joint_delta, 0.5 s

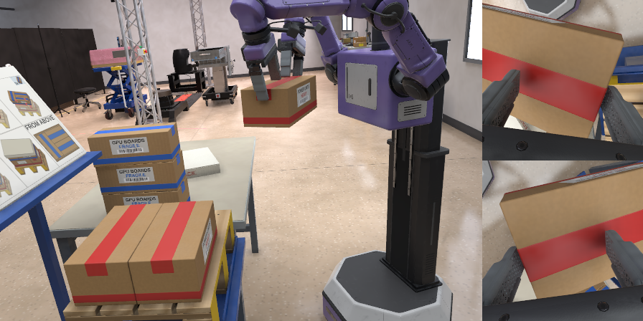R joints 158 0 56 88 -2 -72 120, 432 105 427, 23 25 -94, 62 71 34, 94. L joints 142 16 20 56 38 -130 14, 551 240 430, -24 -25 -94, 62 71 -35, 94. Torso joints 713. Base. Camera 870 1183 565, -22 -92 -32, -96 26 -9

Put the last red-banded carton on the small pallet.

R507504501505485536497500 L509506508520521497509500 B500500502
